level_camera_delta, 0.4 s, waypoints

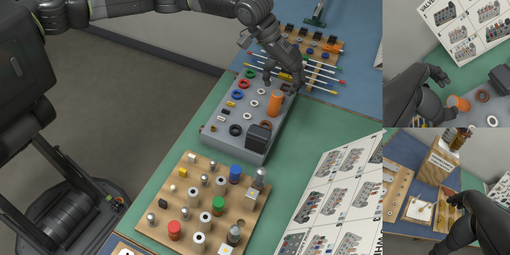R -328 559 101, 0 100 0, 72 0 -70, 96, tips 15 -12 123, 21 106 124, 4 106 125, -13 107 122, -28 104 102. L 231 642 678, 0 100 0, -89 0 46, 48, tips 15 -16 124, 24 -79 125, 6 -79 125, -10 -40 65, -21 -39 59. Base. Camera 807, 0 77 64, 100 1 0

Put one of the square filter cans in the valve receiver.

R500500500 L479501442500500500491t501492499i500505500m500504499r500499499l500500500
